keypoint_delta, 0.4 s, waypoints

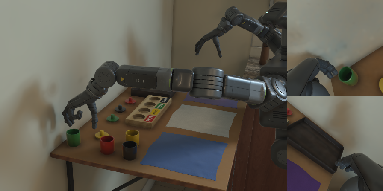R 335 448 1748, 0 100 0, -94 0 34, 96, tips 15 -12 123, 21 106 124, 4 106 125, -13 107 122, -28 104 102. L -203 532 1098, 0 100 1, 96 1 -29, 70, tips 15 -5 125, 23 -90 126, 6 -89 125, -10 -40 66, -22 -39 60. Base. Camera 1531, 0 36 93, 100 -1 0

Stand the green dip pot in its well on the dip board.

R500500500 L499500498494500571481495483t500500500i500500500m500500500r500500499l500500500
